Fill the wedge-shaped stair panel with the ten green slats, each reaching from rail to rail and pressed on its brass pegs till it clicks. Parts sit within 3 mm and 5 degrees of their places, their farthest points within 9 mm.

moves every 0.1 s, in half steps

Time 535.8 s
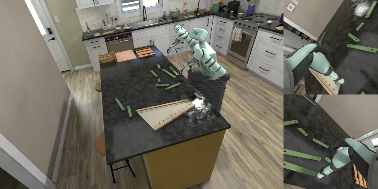C537 R567687661500600500400500500081t513490603i518589604m503590605e594643737 L582691555500600500600500500081t513510603i518411604m503410605e655694530

R503498504 L504496502
R504490502 L504490502
R505476503499500502500e513474497 L505476503499500502500e504478500
R508460502e521452497 L507460504e513458500
R510448503e524444497 L509446505e513442500
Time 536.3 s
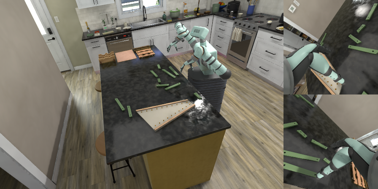C537 R567681661499600500400499500081t513490603i518589604m503590605e598637737 L582684555500600500600500500081t513510603i518411604m503410605e657689530

R507444504e522448496 L508442502e506442501
R501450503e518454496 L501450503e506446501
R496458503e513458496 L496458503e506452501
R496464503e511460496 L499464502500500500500e507456499
R499462502e511458496 L501460503e509454500
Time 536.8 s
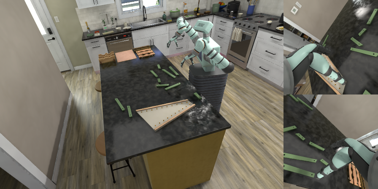C537 R567668661500600500400500500081t513490603i518589604m503590605e603624736 L582672555500600500600500500081t513510603i518411604m503410605e658675531

R501460503e511458496 L501458503e506452501
R501466503500500500500e507460495 L501464503500500500500e504456500
R501482503e503470495 L499480502e505470498
R499496502 Le503488499
hold
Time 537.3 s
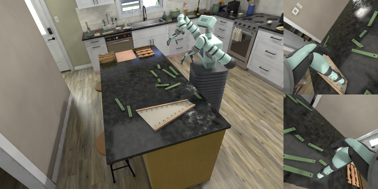C537 R567664661500600500400500500081t513490603i518589604m503590605e604615735 L582667555500600500600500500081t513510603i518411604m503410605e660665531

L501496503500500500500
hold
R504494504500500500500
L504496502
L502500496501502498500
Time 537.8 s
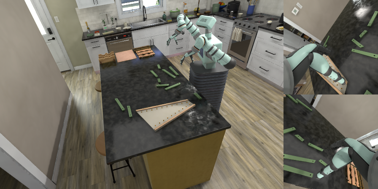C537 R567663661500600500400500500081t513490603i518589604m503590605e605616735 L581667555500600500600500500081t513510603i518411604m503410605e660665531

L499506484504506497500e495516497
L496516473505510498500e491530495
L491530464508514497500e489542495
R502496501 L484544461511520496500e482548495
L474556462513528497500e469556495
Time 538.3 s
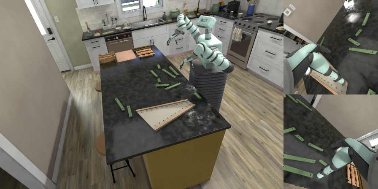C537 R567663661500600500400500500081t513490603i518589604m503590605e605616735 L578676545504600508599497486081t513510603i518411604m503410605e657674530

L462570474514536498500e457564501
L448582492514546498500e438568507
L435590514513554500500e420568516
L421590541512560504500
L414586569510566507500e395548535
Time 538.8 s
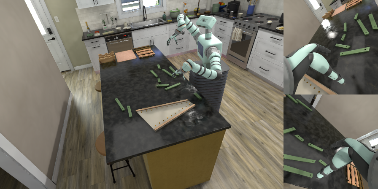C537 R567663661500600500400500500081t513490603i518589604m503590605e605615735 L561700548511598517580501440081t513510603i518411604m503410605e639691533

L411574592506570510500e388532544
L412560608502572514500e384516553
L419542616498570517500e390500559
L429526614494566517500e399486563
L442512605492558516500e412476563
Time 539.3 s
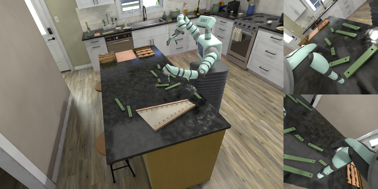C537 R566663661500600500400500500081t513490603i518589604m503590605e605616735 L538714577509599509526507404081t513510603i518411604m503410605e609694547

L456504592490552515500e427470560
L467498575490544515500e443470552
L476494557491532513500e457474541
L484492537494522508500e473480531
L493492519497512505500
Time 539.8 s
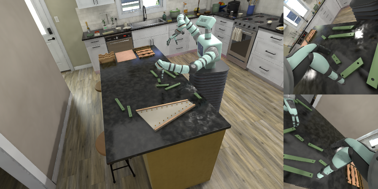C537 R567663661500600500400500500081t513490603i518589604m503590605e605616735 L529714592501600500493500400081t513510603i518411604m503410605e595686560

hold
hold
L504496502
hold
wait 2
L504494504
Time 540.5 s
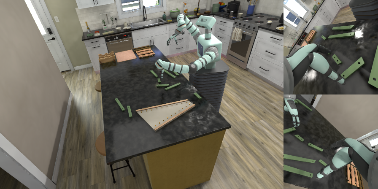C537 R567663661500600500400500500081t513490603i518589604m503590605e605616735 L529714593500600500492500400081t513510603i518411604m503410605e594686560

hold
L505494503
hold
hold
R507496526500502500500 L504520502t500498501i500502501m500502500
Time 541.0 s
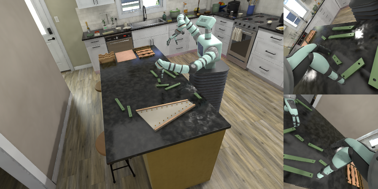C537 R567663661500600500400500500081t513490603i518589604m503590605e605616735 L530714593500600500492500400081t513510603i518411604m503410605e595686560

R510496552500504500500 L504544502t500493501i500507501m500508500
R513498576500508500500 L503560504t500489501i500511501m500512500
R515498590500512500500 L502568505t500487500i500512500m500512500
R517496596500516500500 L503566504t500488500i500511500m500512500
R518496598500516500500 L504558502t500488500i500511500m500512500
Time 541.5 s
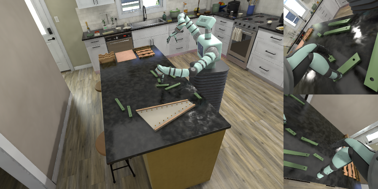C537 R570663681500600499400500509081t513490603i518589604m503590605e611617752 L530731593500600500492500400059t513496604i518425605m503425605e596695561

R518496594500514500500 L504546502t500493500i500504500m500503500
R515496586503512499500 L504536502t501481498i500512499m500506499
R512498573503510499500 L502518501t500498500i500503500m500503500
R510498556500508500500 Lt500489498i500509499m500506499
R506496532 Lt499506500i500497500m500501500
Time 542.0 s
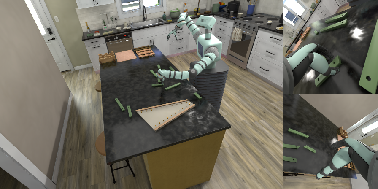C537 R573663702500600499402500519081t513490603i518589604m503590605e621622769 L530739593500600500492500400035t513483604i518436605m504434605e597700562

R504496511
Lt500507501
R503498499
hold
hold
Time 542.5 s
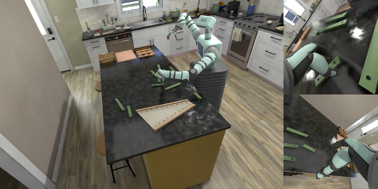C537 R573663703500600499402500519081t513490603i518589604m503590605e622622770 L530739593500600500492500400042t513488604i518433605m504434605e596699562

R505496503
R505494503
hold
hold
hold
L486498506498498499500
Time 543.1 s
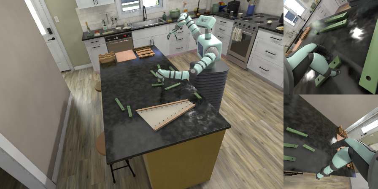C537 R573663704500600499402500519081t513490603i518589604m503590605e622622770 L530739593500600500492500400042t513488604i518433605m504434605e597699562

L468498511498496499500
L459498515500492500500
L459498515499490502500
L464498513
L473498509499498502500
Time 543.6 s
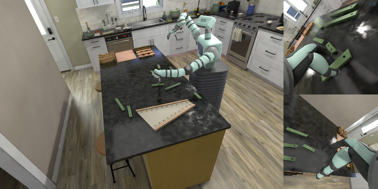C537 R573663704500600499402500519081t513490603i518589604m503590605e622622770 L519740596501600500498500400042t513488604i518433605m504434605e588695574

L488496505
hold
hold
hold
hold
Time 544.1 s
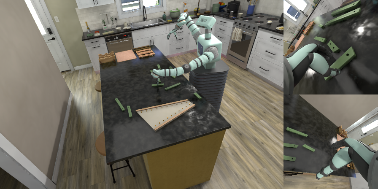C537 R573663704500600499402500519081t513490603i518589604m503590605e623622770 L517740596500600499498499400042t513488604i518433605m504434605e586694577

hold
L504498500
hold
hold
hold
L504508502t500494500i500505500m500504500
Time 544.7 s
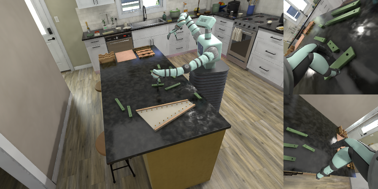C537 R573663704500600499402500519081t513490603i518589604m503590605e622622770 L517740596500600499499499400042t513488604i518433605m504434605e586694577

L502518501
L502518501t500494500i500505500m500504500
L504514502t500495500i500505500m500504500
Lt500496500i500504500m500504500
Lt500496500i500504500m500504500
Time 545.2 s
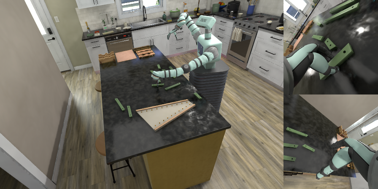C537 R573663704500600499402500519081t513490603i518589604m503590605e622622770 L517745596500600499498499400027t513480605i518441605m504440605e585695579

Lt500496500i500504500m500504500
Lt500496500i500504500m500504500
Lt500501500i500499500m500504500
L504494502t500497499i500502500m500499500
L504478502502498501500t500492498i500504499m500500499
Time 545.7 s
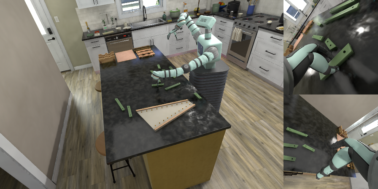C537 R573663704500600499402500519081t513490603i518589604m503590605e622622770 L517744597500600500499500400024t513479605i518443605m504443605e585695579

L505460498502496501500t501487497i500507498m500501499
L509450487500486500500t501489497m500503499
L512446472500470500500i500507498m500504499
L522460448500458500500
L529476425503450499500
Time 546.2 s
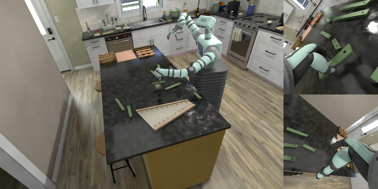C537 R573663704500600499402500519081t513490603i518589604m503590605e623622770 L520733588500600499524499403022t513477604i518443605m504442605e593695565

L531490408503444499500
L532496402500442500500e575498423
L534498401500440500500e576490429
L534498401500438500500
L534496401500438500500
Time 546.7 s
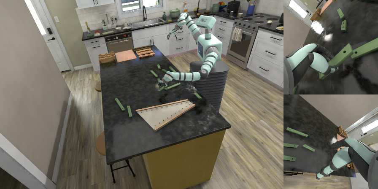C537 R573663703500600499402500519081t513490603i518589604m503590605e622622770 L528733560500600500573500432022t513477604i518443605m504443605e614694544

L532496402500440500500
L532496402500440500500
L534496401500438500500
L533498403500438500500
L533496403500438500500
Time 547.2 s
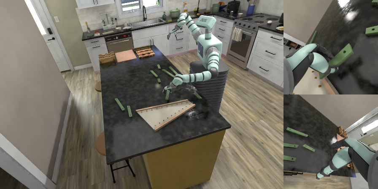C537 R573663703500600499402500519081t513490603i518589604m503590605e622622770 L537733533500600501599500484022t513477604i518443605m504443605e631687534

L533496403498440499500
L533496403498440499500
L533496404498440499500
L530498410498442499500
L526502421500450500500
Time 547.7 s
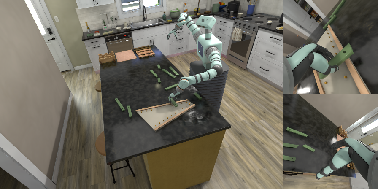C537 R573663703500600499402500519081t513490603i518589604m503590605e622622770 L545733506500600501592500539022t513477604i518443605m504443605e638680532

L522508435498458499500
L516518459498472499500
L508524484498484499500
L504516497
L502504501
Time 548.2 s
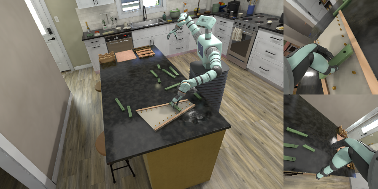C537 R573663703500600499402500519081t513490603i518589604m503590605e622622770 L548738498500600500583500555022t513477604i518443605m504443605e637682532

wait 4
L501494503
L500494504
hold
hold
hold
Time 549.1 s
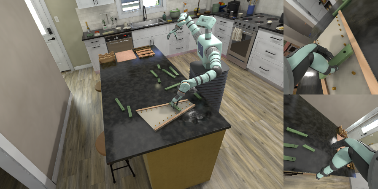C537 R573663703500600499402500519081t513490603i518589604m503590605e622622770 L547738499501600500584500555022t513477604i518443605m504443605e637682532

L506494501503498504500
L511496501504496504500
L508498502
L504502502
L503504504
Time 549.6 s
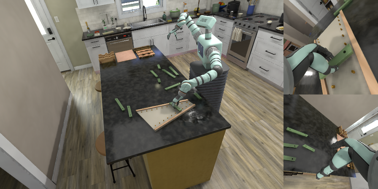C537 R573663703500600499402500519081t513490603i518589604m503590605e622622770 L548738499499600502583500556022t513477604i518443605m504443605e638681532

L503504504
L502504501
L502504501
hold
L504498502
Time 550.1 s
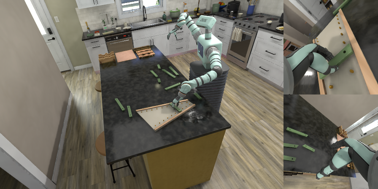C537 R573663703500600499402500519081t513490603i518589604m503590605e622622770 L548740499499600502583500556022t513477604i518443605m504443605e638683532

hold
hold
L501504503t502487496i499510497m500505498
L501512503t504475491i499517494m500510497
L504514502t505464483i499525490m500514495
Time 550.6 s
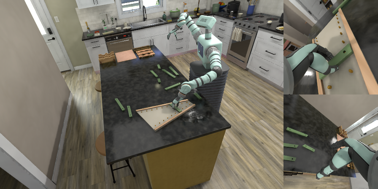C537 R573663704500600499402500519081t513490603i518589604m503590605e622622770 L548742499498600502583500556020t513477604i518444605m503443604e638683532

L504518502t505464482
L504522502m501513495
L504528500
L504528497t506465482m501512496
L504526497
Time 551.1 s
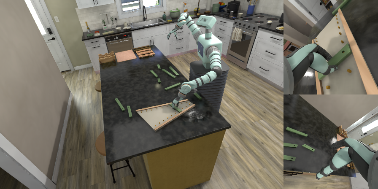C537 R574663705500600499402500519081t513490603i518589604m503590605e622622770 L548742499497600501583501556019t511475604i513444604m503443604e637685532

L504514497
L504500497
L504494497
L504490497
L505490498
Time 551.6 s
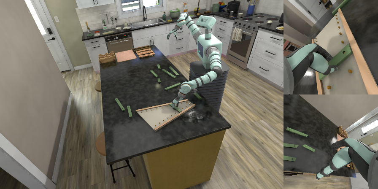C537 R573663703500600499402500519081t513490603i518589604m503590605e622622770 L548742499499600502583500556020t511476604i513444605m502444605e638683532

hold
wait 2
L504494502t503480493i502513496m501506498
L504496502t501500500i500501500m500501500
Lt500501500i500499500m500499500
R503498504 Lt500501500i499499500m500499500
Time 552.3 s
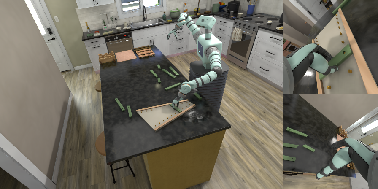C537 R573663703500600499402500519081t513490603i518589604m503590605e622622770 L548742499498600502583500556024t511478604i514442605m502442605e638683532

L504494502t500501500i499498500m500498500
L504490502t500502500i499498500m500498500
L504480502t501510500i501491500m500492500
L502472505
L499462515i503495500m501495500
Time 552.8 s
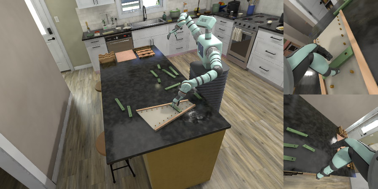C537 R573663703500600499402500519081t513490603i518589604m503590605e622622770 L548738499499600502583500556040t512486604i514434605m502434605e638682532

L494456530500502500500i504499500
L488466559t500501500i503500500
L482480585500504500500
L478490601500504500500
L477494607500504500500
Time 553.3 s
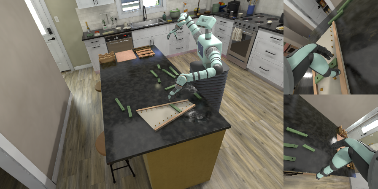C537 R573663704500600499402500519081t513490603i518589604m503590605e622622770 L543732519499600502584500554042t512488604i517434605m503434605e638678532

L477496607500504500500
L478496605500506500500
L478496605
L477496607500504500500
L477496607500504500500
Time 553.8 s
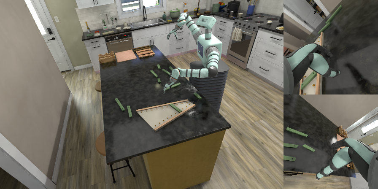C537 R573663703500600499402500519081t513490603i518589604m503590605e622622770 L537732548499600501586500551042t512488604i517434605m503434605e629683535

L477496607500506500500
L477496607
L478496605501504498500e440522535
L478496605500506500500
L477496607500506500500
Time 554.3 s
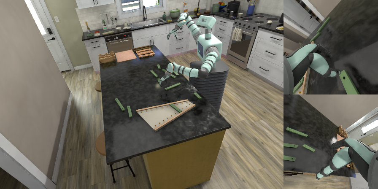C537 R573663704500600499402500519081t513490603i518589604m503590605e622622770 L530732577499600501588500547042t512488604i517434605m503434605e614690543

L477496607500504500500
L478496605500504500500
L478496605500504500500
L478496605500504500500
L478496605500504500500
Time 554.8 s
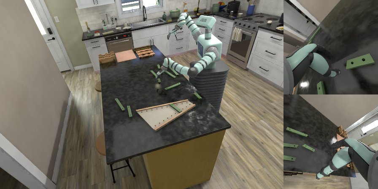C537 R573663704500600499402500519081t513490603i518589604m503590605e622622770 L523732606500600500590500544042t512488604i517434605m503434605e597695560

L478498605500504500500
L478498605500506500500
L479496604
L479496604501504503500
L479496604501506503500
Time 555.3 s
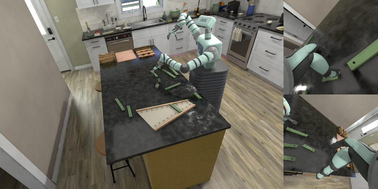C537 R573663704500600499402500519081t513490603i518589604m503590605e623622770 L516732635500600500592500540042t512488604i517434605m503434605e584696583

L480496602
L481500596500504500500
L484508581500504500500
L488518563
L494528535501502503500
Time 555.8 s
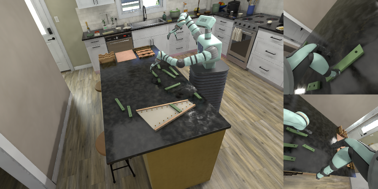C537 R573663704500600499402500519081t513490603i518589604m503590605e623622770 L511736658501600499593499537042t512488604i517434605m503434605e580695607

L497530510501502503500
L501520498
hold
hold
L504496497
hold
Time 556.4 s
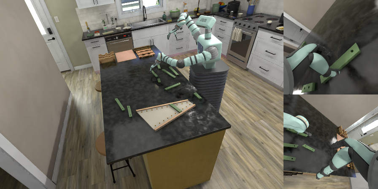C537 R573663704500600499402500519081t513490603i518589604m503590605e623622770 L511739658500600500593500536042t512488604i517434605m503434605e581697609

L504498497t500497500i500503500m500503500
L503510495t500495500i500505500m500505500
L503520495500502500500m500505500
L504520497t500496500i500505500m500505500
L504514497t500496500i500505500m500505500
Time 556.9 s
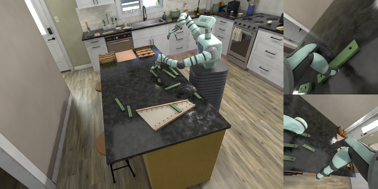C537 R573663704500600499402500519081t513490603i518589604m503590605e623622770 L511744657500600500593500536031t512483604i517439605m503440605e581699608

L503506499t500496500i501505500m500505500
L503500499t500496500i501505500m500506500
Lt500496500i500505500m500506500
Lt500499500i500505500m500503500
Li500501500m500501499
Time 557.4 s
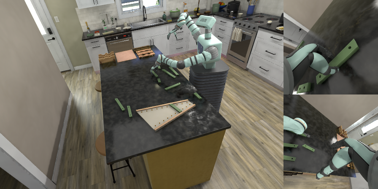C537 R573663704500600499402500519081t513490603i518589604m503590605e623622770 L511744658500600500593500536023t512481605i518445606m503445606e581699608

L504494497t501494499i500502499m500502499
L503478499t501489497i500504498m500503498e496486498
L503458499t501487497i499506498e493476496
L504436497i499507498m500505498
L504420497
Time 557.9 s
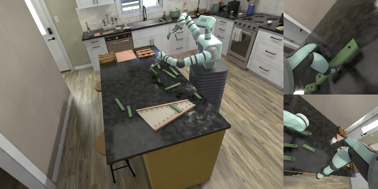C537 R573663704500600499402500519081t513490603i518589604m503590605e623622770 L511734657500600500593500536021t513479604i517445605m503445605e580695607

L503412499
L503410499
L501418498
L503434499
L504462497
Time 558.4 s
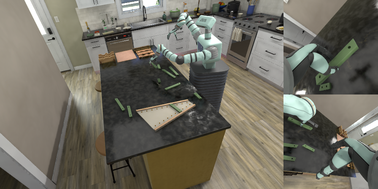C537 R573663704500600499402500519081t513490603i518589604m503590605e623622770 L511714658500600500593500536021t513479604i517445605m503445605e578685608

hold
hold
L503498499
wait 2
L504496497
L504498496
Lt499489497m501504499
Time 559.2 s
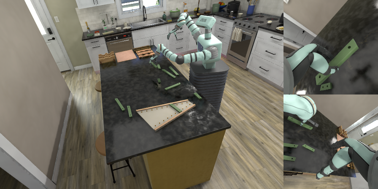C537 R573663704500600499402500519081t513490603i518589604m503590605e623622770 L511714657500600500593500536021t513479604i517445605m503445605e578685607

hold
hold
B498503496
B492512485
B484524469
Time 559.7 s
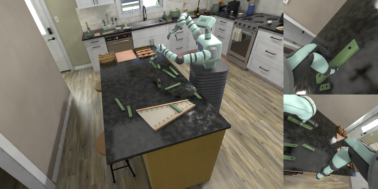C537 R574663705500600499402500521081t513490603i518589604m503590605e626622769 L511715659501600499594500534021t511479604i517445605m504445606e579685607

R511492488502500501500 B477535454
B472543444
B469548438
B469549438
Lt502489498 B471546442
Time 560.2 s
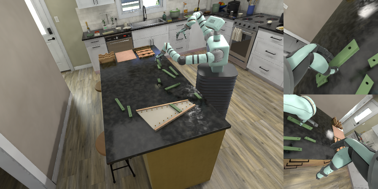C537 R601662697499600500409499541081t513490603i518589604m503590605e662622751 L529714666500600500599500514021t511479604i517445605m504445606e582685602

R493502505 B476538450
B482528463
B490516479
hold
hold
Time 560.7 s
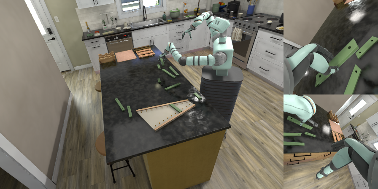C537 R612663692500600500414500552081t513490603i518589604m503590605e680622739 L537714669500600500600500502021t512479604i517445605m504445605e584685601

L501498507
hold
hold
hold
hold
